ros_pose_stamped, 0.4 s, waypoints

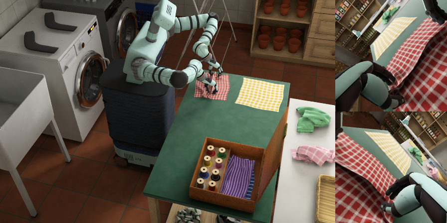R 500 -88 23, 1 1 -100, 100 -1 1, 16, tips 13 26 104, 18 54 105, 4 55 105. L 486 88 14, 2 0 -100, -100 0 -2, 34, tips 13 -16 104, 18 -63 106, 4 -62 105. Base. Camera 848 -1801 1550, -25 68 -69, 95 30 -5
right_pose: {position: {x: 0.5000, y: -0.0878, z: 0.0225}, orientation: {x: -0.712, y: -0.702, z: -0.006, w: 0.000}}
right_gripper: {position: 0.0159}
right_thumb: {thumb_x: 0.0125, thumb_y: 0.0258, thumb_z: 0.1038}
right_index: {index_x: 0.0176, index_y: 0.0539, index_z: 0.1048}
right_middle: {middle_x: 0.0035, middle_y: 0.0547, middle_z: 0.1051}
left_pose: {position: {x: 0.4859, y: 0.0880, z: 0.0141}, orientation: {x: -0.707, y: 0.707, z: -0.008, w: 0.007}}
left_gripper: {position: 0.0344}
left_thumb: {thumb_x: 0.0126, thumb_y: -0.0155, thumb_z: 0.1044}
left_index: {index_x: 0.0177, index_y: -0.0627, index_z: 0.1056}
left_middle: {middle_x: 0.0036, middle_y: -0.0624, middle_z: 0.1055}
base: {forward: 0.0000, left: 0.0000, turn_left: 0.000}

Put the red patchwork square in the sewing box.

right_pose: {position: {x: 0.5006, y: -0.0875, z: 0.0166}, orientation: {x: -0.712, y: -0.702, z: -0.006, w: 0.001}}
right_gripper: {position: 0.0192}
right_thumb: {thumb_x: 0.0123, thumb_y: 0.0233, thumb_z: 0.1042}
right_index: {index_x: 0.0176, index_y: 0.0550, index_z: 0.1050}
right_middle: {middle_x: 0.0036, middle_y: 0.0556, middle_z: 0.1054}
left_gripper: {position: 0.0348}
left_thumb: {thumb_x: 0.0128, thumb_y: -0.0147, thumb_z: 0.1039}
left_index: {index_x: 0.0176, index_y: -0.0630, index_z: 0.1058}
left_middle: {middle_x: 0.0036, middle_y: -0.0626, middle_z: 0.1055}
